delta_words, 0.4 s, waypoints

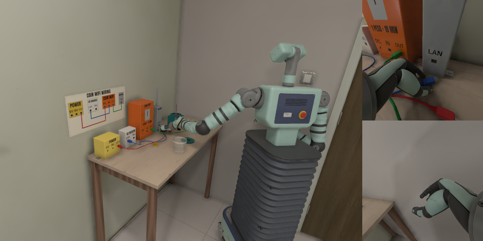R 625 500 1541, -76 50 42, 48 0 88, 17, tips 13 19 104, 13 60 105, 5 37 63. L -101 629 1502, -22 71 67, 95 1 31, 16, tips 13 -19 104, 13 -59 105, 5 -37 63. Base. Camera 641, 2 33 94, 100 -7 0

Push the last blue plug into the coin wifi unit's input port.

R right 0 close 1t500500500i500500500m500500500 L right 0 close 7t500494500i500505500m499500500 B500500500
